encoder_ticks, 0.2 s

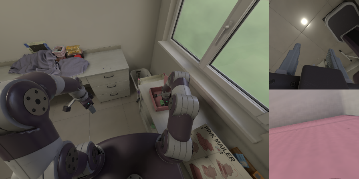R joints 20 49 34 75 -27 21 94, 455 -372 25, 1 -18 -98, -100 -2 0, 56. L joints 8 -7 27 116 0 44 -57, 338 226 294, 0 1 -100, -77 -64 0, 60. Torso joints 721. Base. Camera 17 -11 840, 61 -9 -78, -14 -99 0
2276,2608,2430,2899,1735,2283,3122,56,2134,1963,2357,3371,2044,2546,1396,60,721,0,0,2048

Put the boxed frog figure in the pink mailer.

2275,2593,2429,2911,1741,2287,3117,63,2134,1963,2358,3372,2044,2546,1395,60,721,0,0,2048
